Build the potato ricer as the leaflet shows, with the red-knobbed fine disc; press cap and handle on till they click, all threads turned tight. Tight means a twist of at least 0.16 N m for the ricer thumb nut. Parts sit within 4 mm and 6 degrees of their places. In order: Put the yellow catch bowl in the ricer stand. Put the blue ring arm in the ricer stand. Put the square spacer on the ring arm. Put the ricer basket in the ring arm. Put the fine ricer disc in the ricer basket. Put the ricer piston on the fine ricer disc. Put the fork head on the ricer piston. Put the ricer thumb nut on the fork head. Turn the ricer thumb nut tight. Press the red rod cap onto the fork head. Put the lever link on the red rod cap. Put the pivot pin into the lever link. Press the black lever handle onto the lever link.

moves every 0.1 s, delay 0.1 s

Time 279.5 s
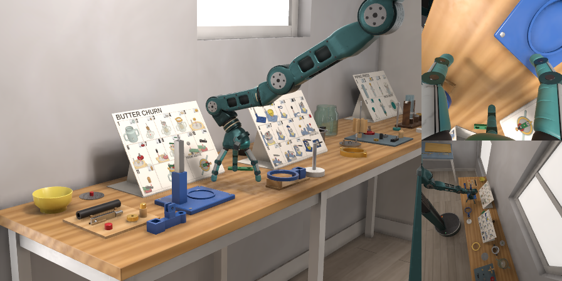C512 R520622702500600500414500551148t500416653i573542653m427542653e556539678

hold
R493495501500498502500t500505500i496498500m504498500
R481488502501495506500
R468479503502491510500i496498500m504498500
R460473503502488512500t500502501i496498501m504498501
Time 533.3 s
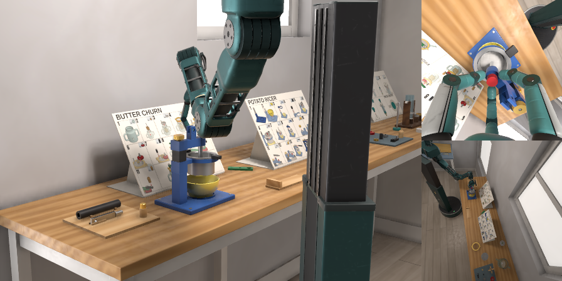C512 R491580681503600499464500407032t500477652i522512652m479512652e500560613

Rt500499500
Rt500499500
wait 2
R500486500
R497473500t500497500i503502500m497502500
R484467500
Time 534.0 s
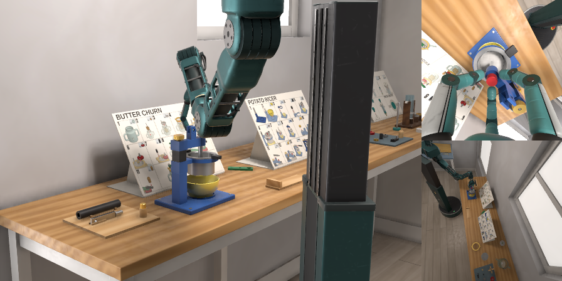C512 R491577681503600499464500407033t500475652i522512652m478513652e499557615

R470471499500499500500
R457480496500498501500
R450489492500497501500
R448496486
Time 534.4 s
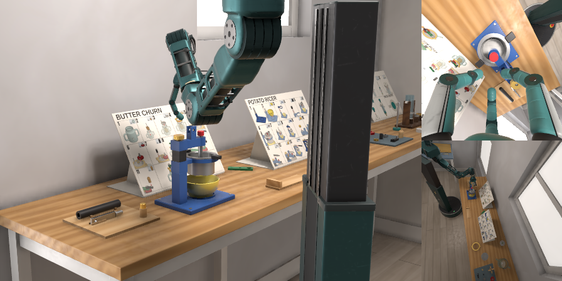C512 R477566680502600499466500406040t500472652i524514652m475514652e489550617

R449500482500498500500
R451505478500497501500
R453510475500497501500
R457516472
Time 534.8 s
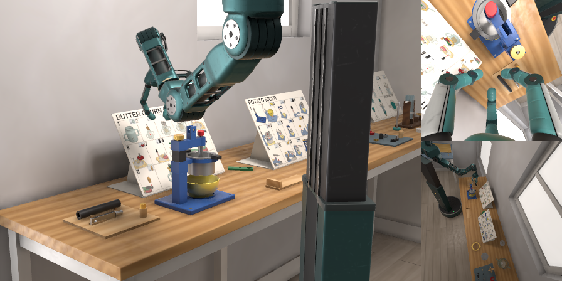C512 R456567672501600500469500405040t500472652i525514652m475514652e478549611

R460521471500498500500
R463526470500498501500
R466529470500498501500
R471533470500498501500
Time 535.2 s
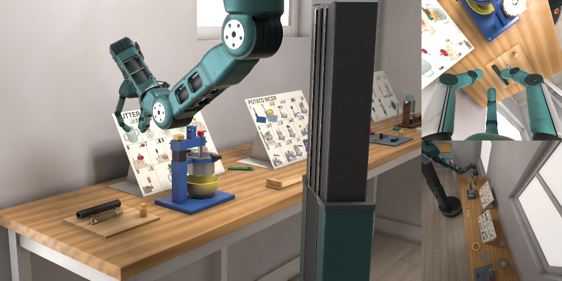C512 R439577660501600500472500404040t500472652i525514652m475514652e472554601

R474537470
R477540471500498501500
R480542472
R484543473500498500500
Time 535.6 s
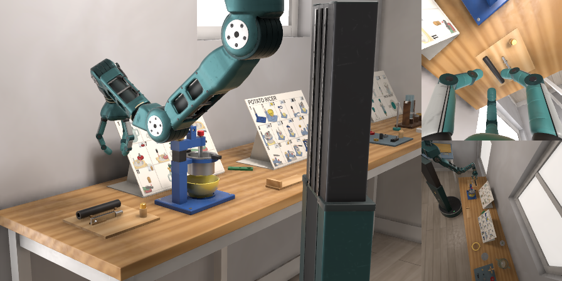C512 R428592647500600500474500403040t500472652i525514652m475514652e471561591

R486544474
R489545476500499501500
R491543478500499501500
R494535482
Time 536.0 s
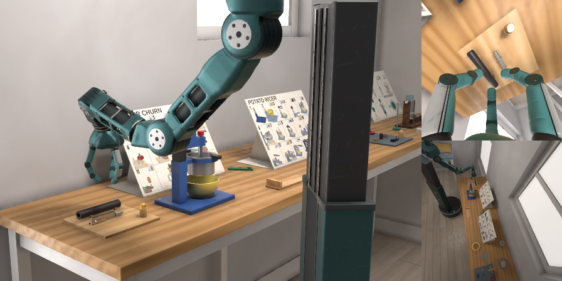C512 R423611637500600500476500403040t500472652i525514652m475514652e473567584

R496525488
R498513494
hold
hold
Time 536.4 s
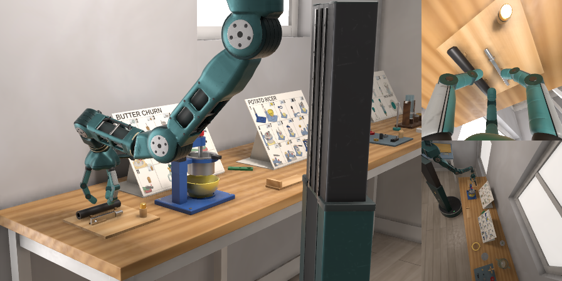C512 R421620632500600500476500403040t500472652i525514652m475514652e474568581

hold
hold
R502510497500498500500
R504520494500496501500
R504525494
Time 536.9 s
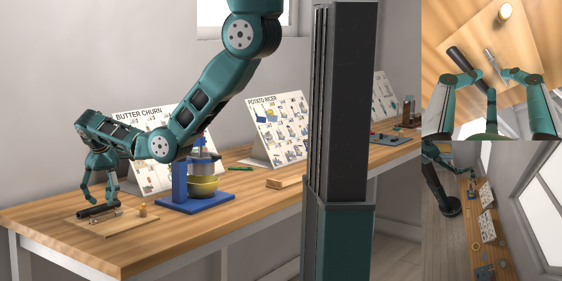C512 R422623632500600500478500402040t500472652i525514652m475514652e475570580

R502522497500499500500
R500513500
R499505500
hold
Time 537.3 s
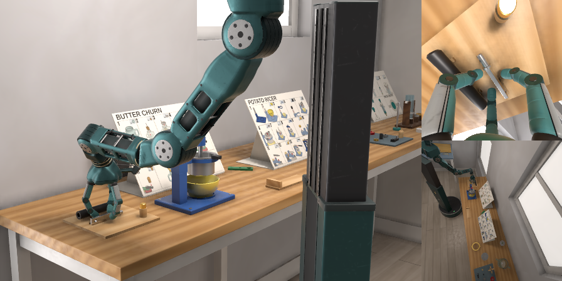C512 R422630631500600500480500402040t500472652i525514652m475514652e476570580

Rt500503500i499499500m502499500
Rt500505500i497498500m503498500
hold
Rt500505500i497498500m503498500
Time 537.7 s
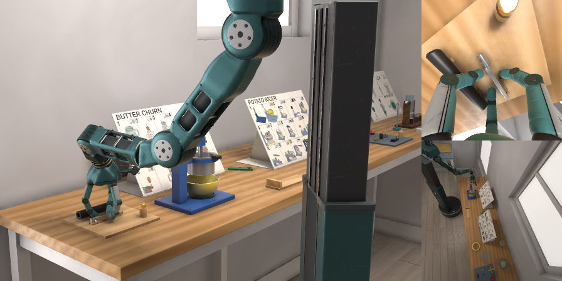C512 R422630630500600500480500402035t500476652i523513652m477513652e476570580

Rt500505500i497498500m504498500
Rt500505500i497498500
Rt500505500i497498500m504498500
Rt500505500i497498500m504498500
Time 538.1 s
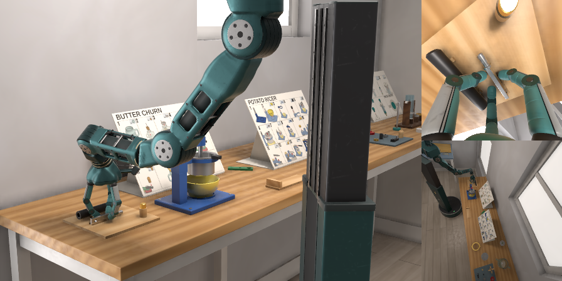C512 R422630630500600500480500402025t500482652i519511652m481511652e476570580

Rt500505500i497498500
Rt500505500i497498500m504498500
Rt500505500i497498500m504498500
Rt500505500i497498500m504498500
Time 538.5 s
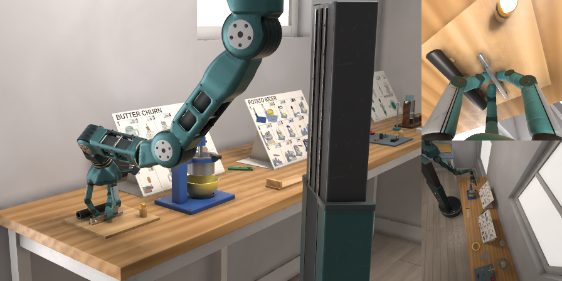C512 R422630630500600500480500402016t500488652i516509652m485509652e476570580

Rt500505500i501500500m504498500
Rt500501500m504498500
Rt500499500m504498500
R500500500m504497500
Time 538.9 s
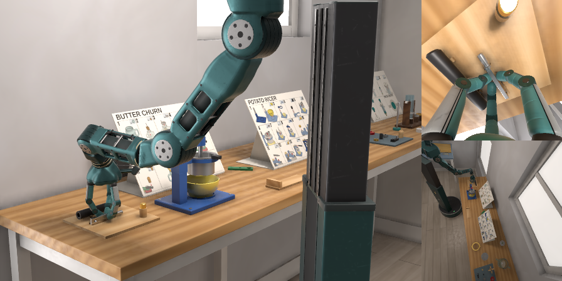C512 R422630630500600500480500402011t500491653i517510652m489506653e476570580

Rm505497500
Rm505497499
R501500500t500501500m503498499
Rt500507496i492495496m510494493
Rt500513493i484491492m517490489
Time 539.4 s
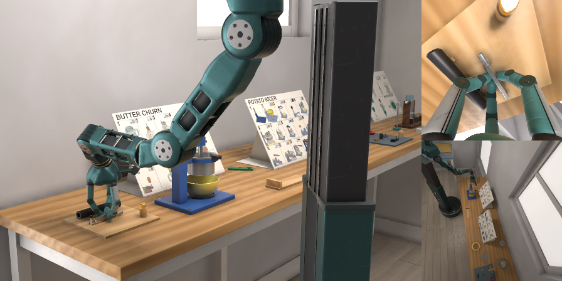C512 R422630631500600500480500402009t500491653i517510652m491505654e476570580

Rt500514492i483490490m517490487
R500498500t500510495i487493493m513492491
R500491500
R500483500
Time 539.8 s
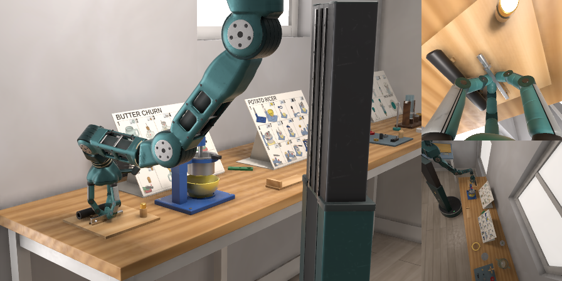C512 R423630630500600500480500402004t500493651i514508651m494503651e476570580

R499477500
R500476500t500511494i487492493m514492491
R500479500t500512493i485491491m515491489
R500484500t500514492i483490490m517490488
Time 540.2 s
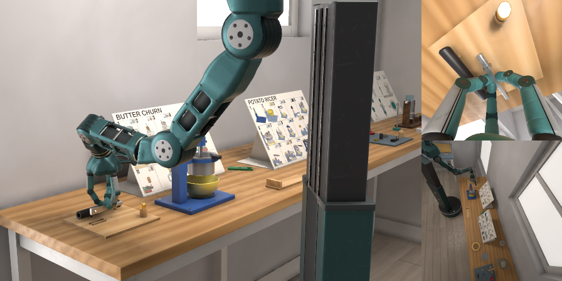C512 R423621630500600500480500402003t500493651i514508651m494503651e476570580

R500490500i482490490m518489487
Ri482490489
hold
R500500500
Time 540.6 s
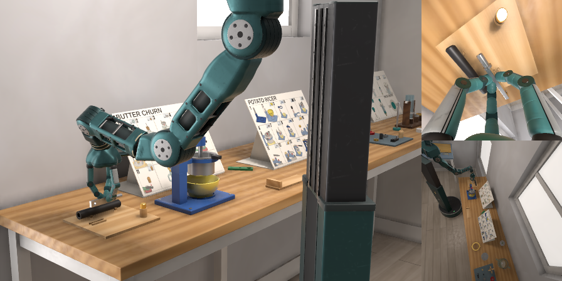C512 R423618630500600500480500402003t500493651i514508651m494503651e475570580

R500498500
R500486501
R502473502
R505460504
R510454507
